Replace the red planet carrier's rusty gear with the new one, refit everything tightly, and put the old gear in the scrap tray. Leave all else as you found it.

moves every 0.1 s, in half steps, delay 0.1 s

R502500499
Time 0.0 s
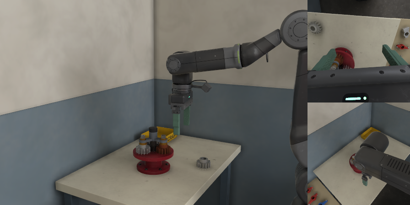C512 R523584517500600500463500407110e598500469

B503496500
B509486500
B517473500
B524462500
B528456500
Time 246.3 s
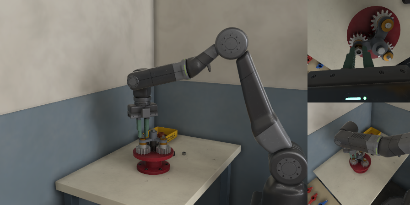C512 R487602554500600500596500529016e563510513

R502498499500584500500
R502498499500600500500
R502498499500604500500
R502498499500606500500
R502498499500606500500
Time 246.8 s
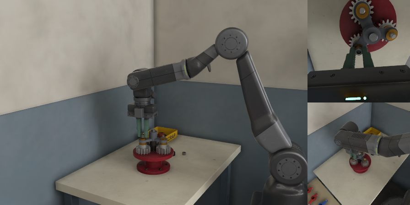C512 R487602554500600500584500446016e563509513

R502498499500604500500
R502498499500604500500
R502498499500604500500
R502498499500604500500
R500498500500606500500
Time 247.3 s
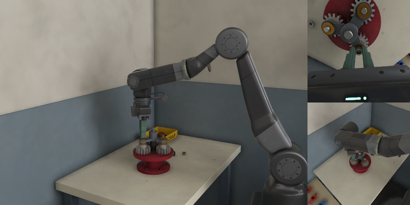C512 R487602554500600500490500401016e563509513

R500498500500606500500
R500498500500604500500
R500498500500604500500
R502498499500604500500
R502498499500604500500
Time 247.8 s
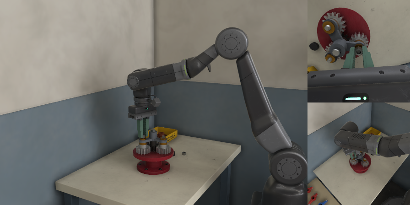C512 R487603554500600500415500447016e563510513

R502498499500606500500
R502498499500606500500
R502498499500604500500
R502498499500604500500
R502498499500604500500
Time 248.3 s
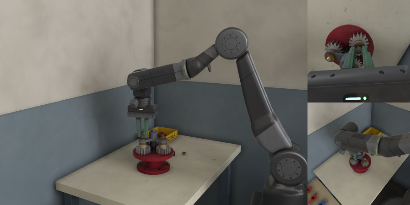C512 R487603554500600500410500543016e563509513

R502498499500604500500
R502498499500606500500
R502498499500606500500
R502498499500604500500
R502498499500596500500
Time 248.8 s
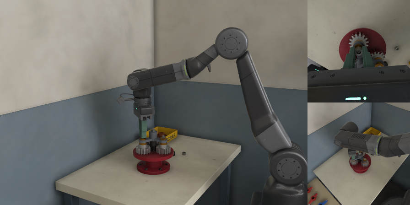C512 R487603554500600500488500599016e563509513

R502498499500560500500
R502498499500522500500
hold
hold
R502498499500498500510
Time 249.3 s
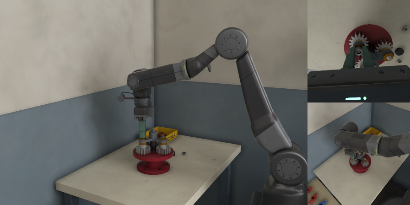C512 R487603554500600500516500599016e563509513

hold
hold
hold
hold
hold
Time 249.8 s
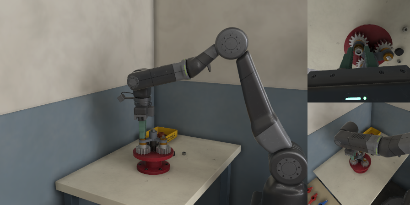C512 R487603554500600500515500599026e563509513

R502498499500494500500
R502498499500456500500
R502498499500416500500
R502500499500398500500
R502500499500396500500
R502498499500396500500
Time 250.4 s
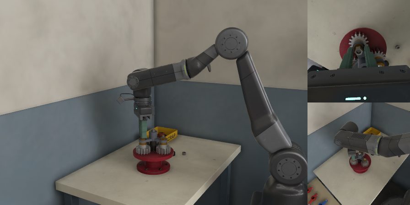C512 R487603554500600500453500588026e563510513

R502498499500396500500
R502498499500394500500
R502500499500394500500
R502498499500396500500
R502498499500396500500
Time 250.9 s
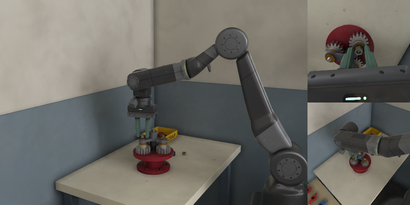C512 R487603554500600500400500508026e563509513

R502498499500396500500
R502500499500396500500
R502498499500396500500
R502498499500394500500
R502498499500394500500
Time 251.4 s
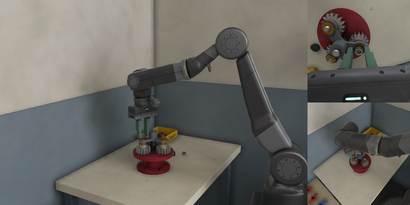C512 R487603554500600500448500414026e563509513

R502500499500396500500
R502500499500396500500
R502498499500396500500
R502498499500396500500
R502498499500396500500
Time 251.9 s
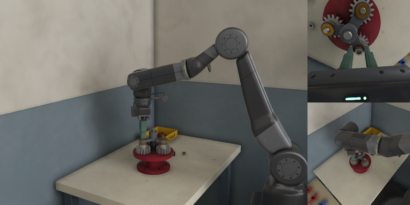C512 R487603554500600500535500406026e563510513

R502498499500394500500
R501498497500394500500
R501500497501396502500
R500500500501396502500
R503498501500396500500
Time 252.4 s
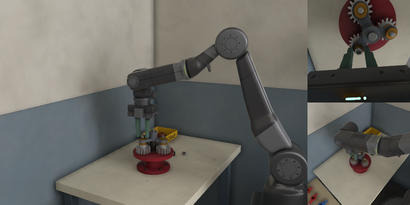C512 R487603554500600500598500480026e563509513

R502498499500402500500
R502498499500440500500
R502498499500480500500
hold
R502500499501500502474
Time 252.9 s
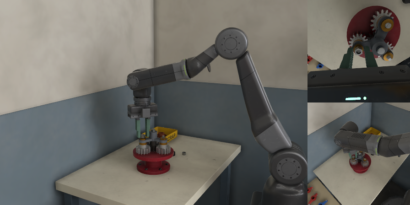C512 R487603554500600500593500536026e563510513

hold
hold
hold
R502498499
hold
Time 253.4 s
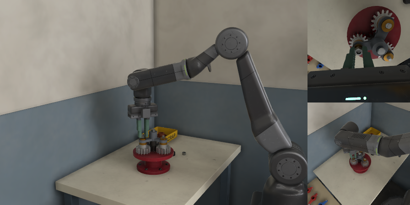C512 R487603554499600500593501536016e563509513

R502498499500508500500
R502498499500546500500
R502498499500584500500
R502498499499600498500
R502498499500604500500
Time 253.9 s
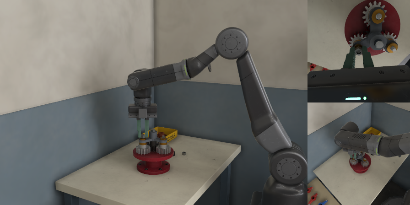C512 R487603554500600500599500484016e563509513

R502498499500606500500
R502498499500606500500
R502498499500604500500
R502498499500604500500
R502498499500604500500
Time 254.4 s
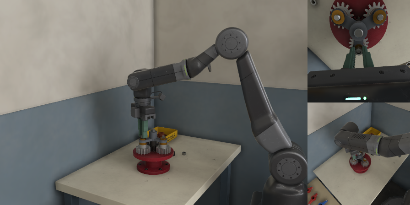C512 R487603554500600500539500408016e563509513

R500498500500604500500
R500498500500606500500
R500498500500606500500
R500498500500604500500
R500498500500604500500
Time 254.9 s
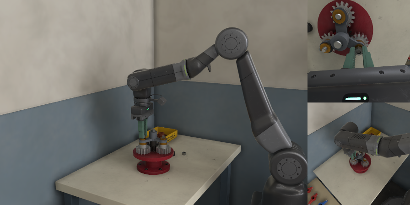C512 R487603554500600500443500418016e563510513

R500498500500604500500
R500498500501604502500
R502498499501606502500
R502498499501606502500
R502498499500604500500
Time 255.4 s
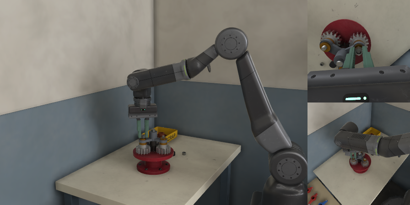C512 R487603554500600500400500505016e563510513

R502498499500604500500
R502498499501606502500
R502498499500606500500
R502498499500604500500
R502498499500604500500
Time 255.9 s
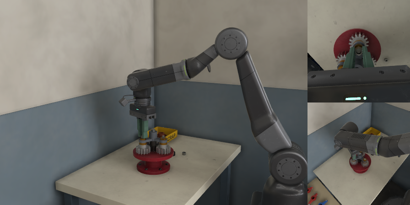C512 R487603554500600500451500587016e563510513

R502498499500604500500
R502498499500598500500
R502498499500560500500
R502498499500520500500
hold
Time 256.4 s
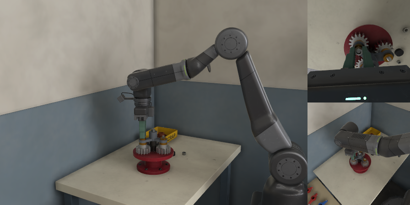C512 R487603554500600500515500599016e563510513

hold
R502498499500500500510
hold
hold
hold
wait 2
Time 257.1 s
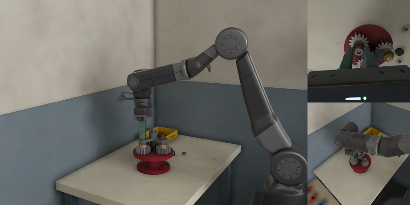C512 R487603554500600500515500599026e563510513

R502498499500492500500
R502498499500458500500
R502498499500420500500
R502500499500404500500
R502500499500402500500
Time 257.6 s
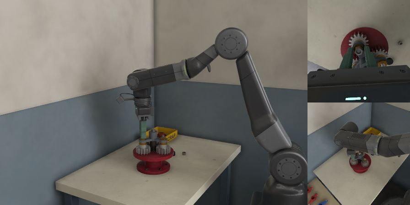C512 R487603554500600500465500594026e563510513

R502498499501402502500
R502498499501400502500
R502498499500400500500
R502500499500402500500
R502500499500402500500
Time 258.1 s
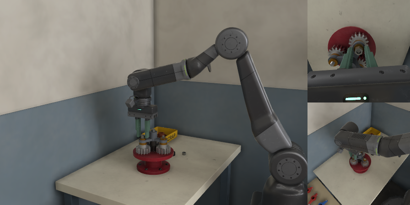C512 R487603554499600500403500526026e563510513

R502498499500402500500
R502498499500400500500
R502498499500400500500
R502498499500402500500
R502498499500402500500
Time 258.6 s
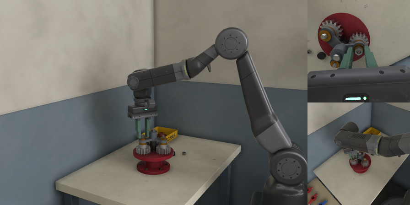C512 R487603554500600500429500430026e563510513

R502498499500402500500
R502500499500402500500
R502500499502400499500
R502498499500400500500
R501498497500402500500
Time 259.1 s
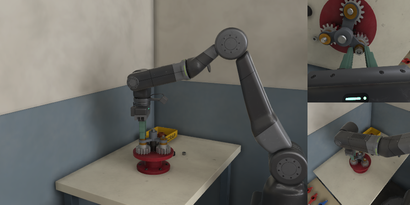C512 R487603554500600500507500400026e563510513

R502498499501402502500
R502498499500400500500
R502498499500408500500
R500500500500444500500
hold
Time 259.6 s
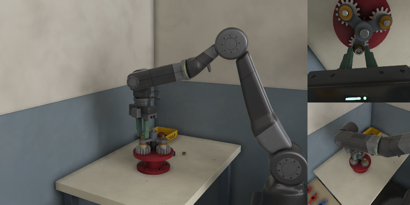C512 R487603554500600500577500436026e563510513

R502498499500498500500
R502498499500500500474
hold
hold
hold
R502498499501500502500
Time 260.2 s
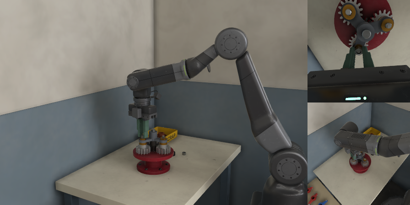C512 R487603554500600500578500437016e563510513

hold
R502498499500506500500
R502498499500542500500
R502498499500580500500
R502498499500596500500
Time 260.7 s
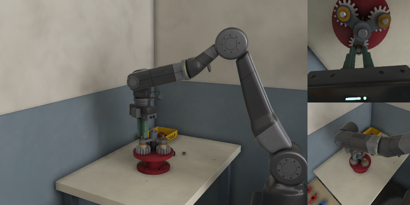C512 R487603554500600500554500416016e563510513

R502498499500598500500
R500498500500598500500
R500500500500598500500
R500500500500600500500
R500500500500600500500
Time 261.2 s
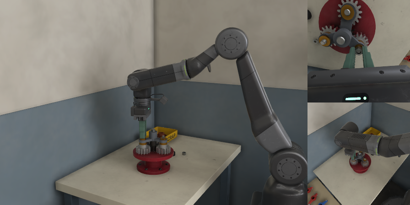C512 R487603554500600500455500411016e563510513

R500500500500598500500
R500500500500598500500
R500500500500598500500
R502500499500598500500
R502500499500600500500
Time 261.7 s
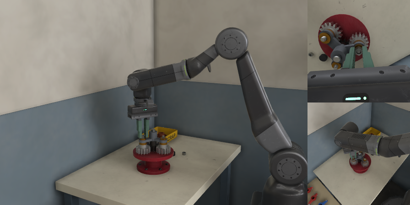C512 R487603554500600500403500475016e563510513

R502500499500600500500
R502500499500598500500
R502500499500598500500
R502500499500600500500
R502500499500596500500
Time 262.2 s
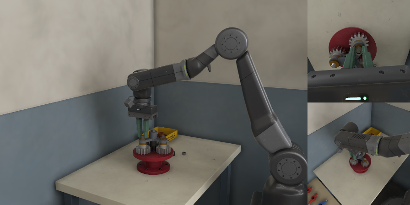C512 R487603554500600500430500572016e563510513

R502500499500576500500
R502498499500556500500
R502498499500546500500
R502498499500544500500
R502498499500546500500
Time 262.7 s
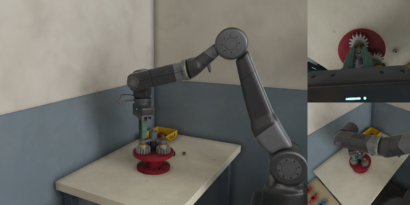C512 R487603554500600500471500596016e563510513

R502498499500546500500
R502498499500546500500
R502498499500544500500
R502498499500528500500
hold
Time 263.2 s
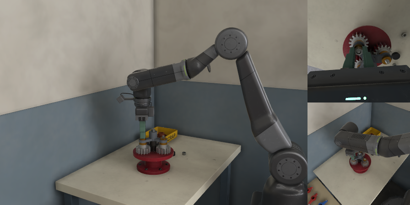C512 R487603554500600500507500600017e563510513

hold
R502498499500504500511
hold
hold
hold
hold
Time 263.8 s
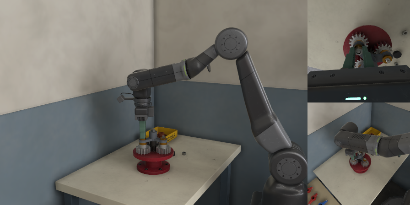C512 R487603554500600500508500600028e563510513

hold
hold
R502500499
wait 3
R502484499500496500500
R505468503500490500500
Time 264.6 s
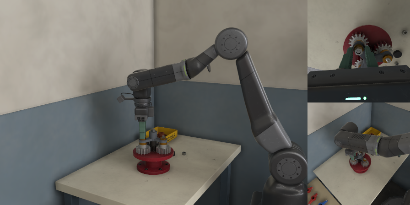C512 R487602554500600500507500600028e563509513

R519458515501460502500
R537456531500430500500
R558466551500420500500
R575486567500422500500
R583496573500422500500
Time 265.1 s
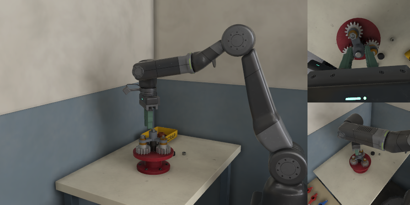C512 R499593565500600500451500587028e572506515

R583498573500418500500
R583498571500416500500
R581500571502416499500
R577508566502412499500
R569518560502406499500
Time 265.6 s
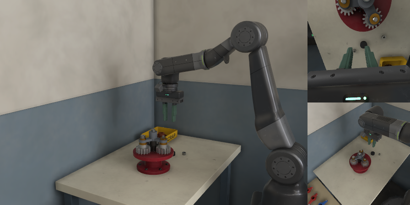C512 R519594583499600500406499533028e580504520

R557538549502404499500
R545562538499402498500
R532584528499406498500
R520598517502412499500
R511600507503420501500
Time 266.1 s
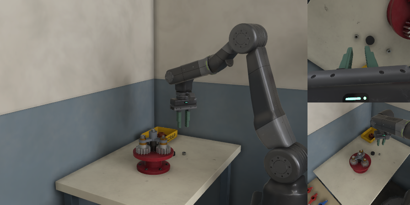C512 R532610595500600499416499446028e577508529

R504592501502432499500
R502566499500450500500
R501538497500468500500
R503516497502486499500
R501504497
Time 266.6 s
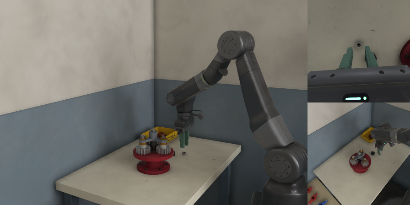C512 R533629596500600500451500413028e571512535

R499498498501500502500
hold
R502498499500500500500
hold
R501506497
R499516498
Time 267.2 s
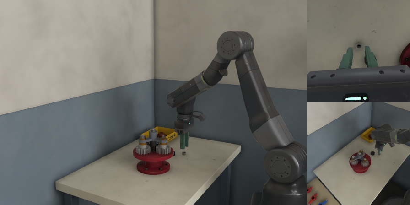C512 R533630596500600500452500412028e571512536

R500526500500502500500
R502530499
R501526497
R501518497
hold
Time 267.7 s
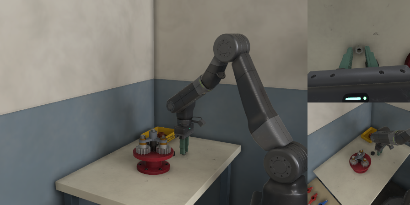C512 R533637596500600500451500413028e568515539

hold
R501498497500500500472
hold
hold
hold
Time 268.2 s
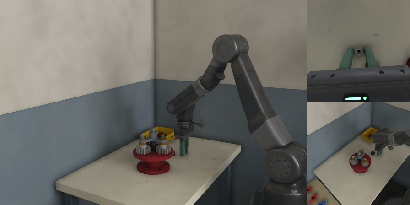C512 R533638596500600500451500413017e568515539

hold
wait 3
R502484499500498500500
R502466499500490500500
R501438497500462500500
R499416498500434500500
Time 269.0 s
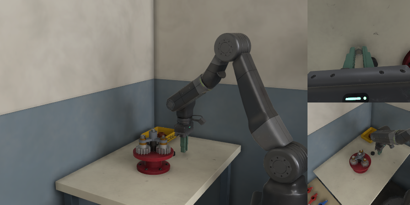C512 R533630596500600500463500407016e571512536

R499400496500422500500
R498394492500416500500
R493396485500410500500
R489406478500406500500
R481422466500404500500
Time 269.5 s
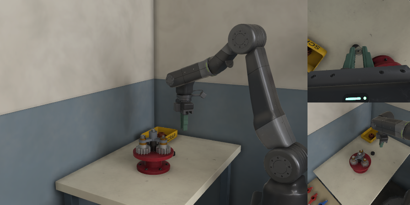C512 R531603593500600500544500410016e580505525

R476438455500404500500
R468460445500404500500
R463478434500404500500
R455490422500406500500
R448496412498408501500
